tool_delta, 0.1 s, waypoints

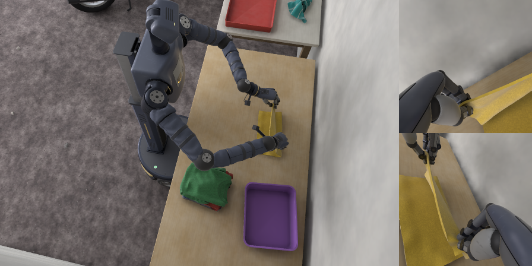R 359 1506 692, 2 100 7, 81 -6 58, 0, tips 14 38 125, 21 49 125, 3 52 126, -13 47 122, -27 49 110. L 378 1507 922, 44 89 -14, -88 46 11, 0, tips 14 -41 124, 21 -53 127, 4 -50 125, -13 -46 122, -28 -49 110. Base. Camera 2382, -2 89 45, 100 2 0

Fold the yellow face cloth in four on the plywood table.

R516474529500500498500t506536481i498479490m501488494r500501500l500501500 L498541513516498501500t505465481i498523490m501509495l500500500 B500500500
